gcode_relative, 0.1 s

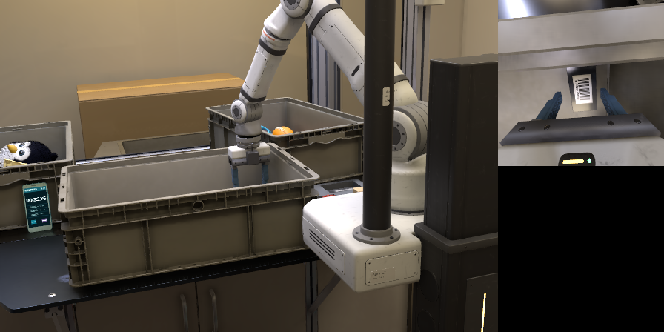R 527 215 93, 0 0 -100, -2 -100 0, 74. Base. Camera -1005 674 626, 92 -27 -28, -30 -95 -5

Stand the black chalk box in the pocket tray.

G91 G1 X1.3 Y-1.7 Z-6.0
